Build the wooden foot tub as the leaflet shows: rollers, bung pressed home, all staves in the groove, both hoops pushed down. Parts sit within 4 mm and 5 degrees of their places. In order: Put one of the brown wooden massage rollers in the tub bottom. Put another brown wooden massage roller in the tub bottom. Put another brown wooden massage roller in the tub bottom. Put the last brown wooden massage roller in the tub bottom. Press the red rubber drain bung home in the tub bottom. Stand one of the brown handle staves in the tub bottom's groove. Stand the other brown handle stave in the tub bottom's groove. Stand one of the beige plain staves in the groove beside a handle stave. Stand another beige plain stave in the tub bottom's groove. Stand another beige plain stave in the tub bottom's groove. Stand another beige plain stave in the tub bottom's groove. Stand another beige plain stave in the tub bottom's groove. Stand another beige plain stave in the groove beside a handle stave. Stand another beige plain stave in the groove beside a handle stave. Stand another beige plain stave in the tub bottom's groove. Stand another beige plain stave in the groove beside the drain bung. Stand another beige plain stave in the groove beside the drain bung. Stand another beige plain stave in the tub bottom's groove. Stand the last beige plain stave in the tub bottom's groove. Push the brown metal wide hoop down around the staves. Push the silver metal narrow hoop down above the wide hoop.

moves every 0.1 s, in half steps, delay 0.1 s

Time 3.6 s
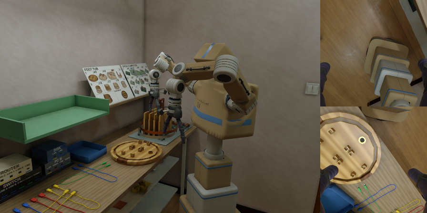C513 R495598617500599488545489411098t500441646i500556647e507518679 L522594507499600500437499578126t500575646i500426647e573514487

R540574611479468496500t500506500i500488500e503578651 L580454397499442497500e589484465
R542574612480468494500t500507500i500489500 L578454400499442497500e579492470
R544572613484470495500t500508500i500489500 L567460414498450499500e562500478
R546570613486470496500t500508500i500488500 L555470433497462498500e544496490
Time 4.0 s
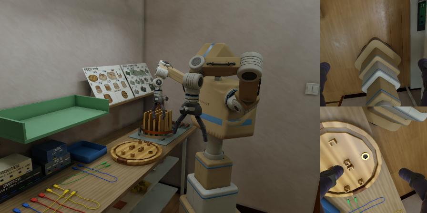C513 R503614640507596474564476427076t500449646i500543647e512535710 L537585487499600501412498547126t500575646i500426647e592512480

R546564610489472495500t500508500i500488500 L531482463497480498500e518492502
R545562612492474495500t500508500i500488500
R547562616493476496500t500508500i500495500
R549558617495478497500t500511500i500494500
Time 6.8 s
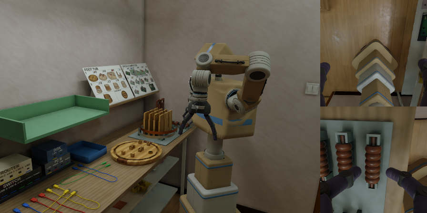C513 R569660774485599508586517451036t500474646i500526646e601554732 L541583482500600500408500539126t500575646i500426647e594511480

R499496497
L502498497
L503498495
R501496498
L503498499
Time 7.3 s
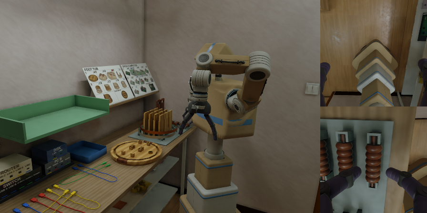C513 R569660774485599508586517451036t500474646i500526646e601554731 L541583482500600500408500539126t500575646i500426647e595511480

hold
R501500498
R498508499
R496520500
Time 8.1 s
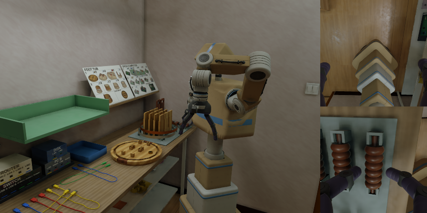C513 R568667774485599508586517451036t500474646i500526646e598560733 L541583482500600500408500539126t500575646i500426647e595511480

hold
hold
hold
R501498498
Rt500505500i500496500
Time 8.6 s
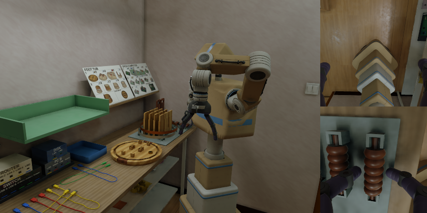C513 R567668774485598509586517452036t500474646i500526646e598560733 L541583482500600500408500539126t500575646i500426647e595511480

Ri500495500
Rt500505500
Rt500505500i500495500
Rt500501500i500499500
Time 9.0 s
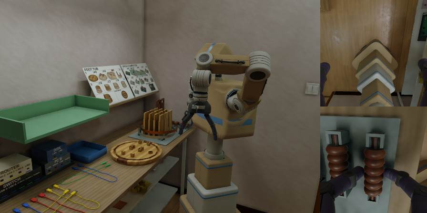C513 R567669774485598509586517452027t500479646i500522647e598561733 L541583482500600500408500539126t500575646i500426647e595511480

Rt500505498i500492497
Rt500511496i500484494
Rt500515494i500477491
R501494498
R499466497t500515494
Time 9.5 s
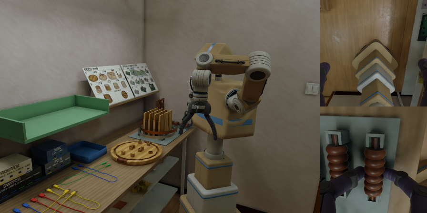C513 R567668774485598509586517452023t500481646i500520646e598560733 L541583482500600500408500539126t500575646i500426647e595511480

R498436492498500499500
R486428467493494493500 L502498497
R470440440487488487500e485448502
R452450412484482480500
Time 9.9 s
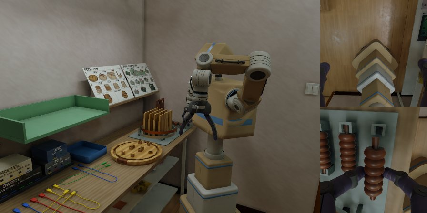C513 R564656768489599504588511455023t500481645i500520646e598550732 L541583482500600500408500539126t500575646i500426647e595511480

R443456392479480477500
R437462379479480477500
R435468375482482479500
R435476375486486484500e439500518
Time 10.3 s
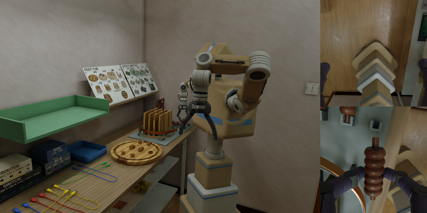C513 R554649747503600493594495465023t500481645i500520646e590543735 L541583482500600500408500539126t500575646i500426647e595511480

R435484375488490490500e439518518
R435490375490494494500e432528518
R435494375491498496500e427532517
R436500378e411536512
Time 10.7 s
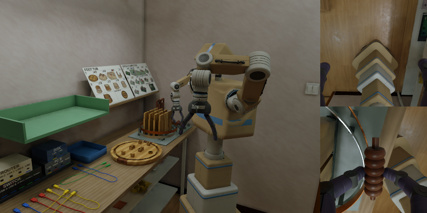C513 R538646718511598486595485472023t500481645i500520646e573547739 L541583482500600500408500539126t500575646i500426647e595511480

R434502377494502501500e403544507
R435504380496504502500
R434504381495506504500
R431504382497506505500
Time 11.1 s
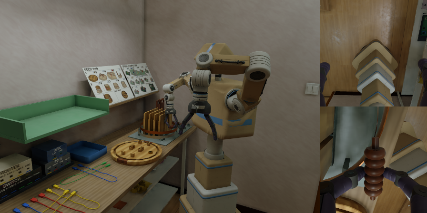C513 R524648693510598483594485470023t500481645i500520646e551556739 L541583482500600500408500539126t500575646i500426647e595511480

R425504383500506507500
R420504387503506507500
R418504391503506507500
R413502392503508509500e380524406
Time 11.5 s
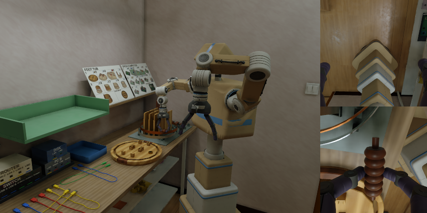C513 R507649670505599484594489466023t500481645i500520646e524567727 L541583482500600500408500539126t500575646i500426647e595511480

R409502397505508510500e389490398
R404500405510506511500e398470385
R399500409511506512500e410464373
R394498413513508513500e426470367
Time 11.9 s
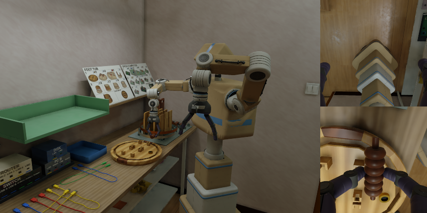C513 R489650652500599489592496462023t500481645i500520646e507565710 L541583482500600500408500539126t500575646i500426647e595511480

R390498415515508514500e446482366
R391500418515506514500e457494356
R394500420513506513500e474498355
R402504427513506513500
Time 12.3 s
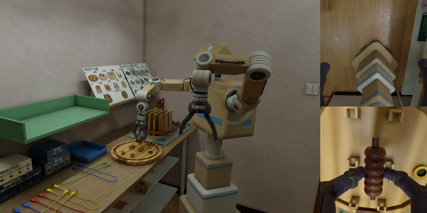C513 R463651632490600501590509457023t500481645i500520646e493561675 L541583481500600500408500539126t500575646i500426647e596511479

R410510433512506510500
R441530455509502508500
R467546477
R489538498501500506500
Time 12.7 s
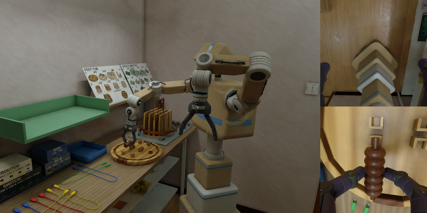C513 R449656621486599508588516456023t500481645i500520646e495566650 L541583481500600500408500539126t500575646i500426647e596512480

R500518504
R504502505499500502500
hold
hold
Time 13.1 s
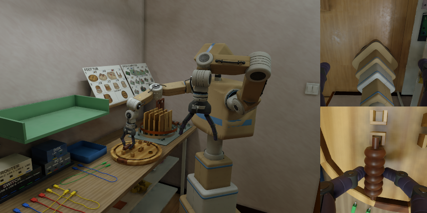C513 R448658621484598508588517455023t500481645i500520646e496567649 L541583481500600500408500539126t500575646i500426647e596511480

R503506502
R504512500503498499500
R505514503
R505512503500500500500
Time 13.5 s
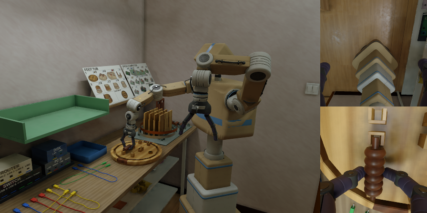C513 R448661621485598509588518456023t500481645i500520646e497569646 L541583481500600500408500539126t500575646i500426647e596512480

R504512505
R505510503
R503506502
hold
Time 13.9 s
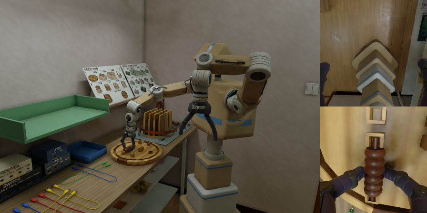C513 R448663621485598509588518456023t500481645i500520646e497571646 L541583481500600500408500539126t500575646i500426647e596511480

hold
hold
R505502503t500508497i500488496
Rt500501500i500499500
Rt500498500i500502500
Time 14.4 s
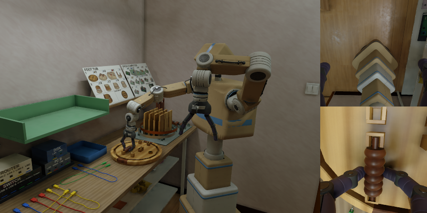C513 R448663621485598509588518456023t500480645i500520646e497571646 L541583481500600500408500539126t500575646i500426647e595511480

R505494503t500497500i500504500
R509464501t500497500i500504500
R518438502
R536442518497498498500t500498500
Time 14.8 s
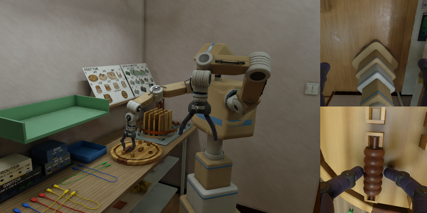C513 R448661621485598509588518456030t500477646i500523646e496569647 L541583481500600500408500539126t500575646i500426647e596512480

R553462539493496493500t500498500
R578480564486494489500t500498500i500501500
R599488580483494486500e504488652
R611490590481492485500
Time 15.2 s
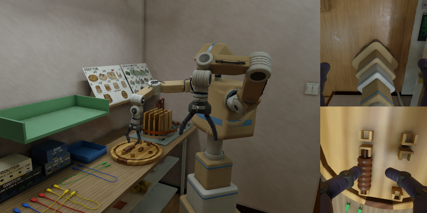C513 R461652629488599502590511458034t500474646i500525646e493562676 L541583481500600500408500539126t500575646i500426647e596511480

R614490589482490484500
R614492589482490484500
R610492592482490484500
R609494596486490484500
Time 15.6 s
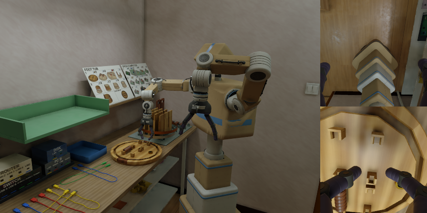C513 R484650647497599488593498463035t500474646i500525646e504563706 L541583481500600500408500539126t500575646i500426647e595511479

R607494600490490486500
R602494604493490488500
R598494606494490491500
R591496606497490493500
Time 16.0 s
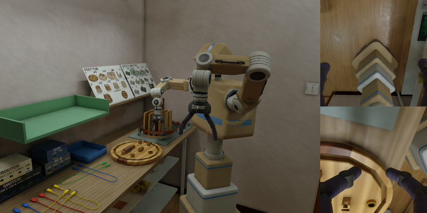C513 R505649667505598481595489471035t500474646i500525646e526563728 L541583482500600500408500539126t500575646i500426647e595511480

R590496612500492496500
R583496615506494499500
R577496613506494502500
R575498617508494503500
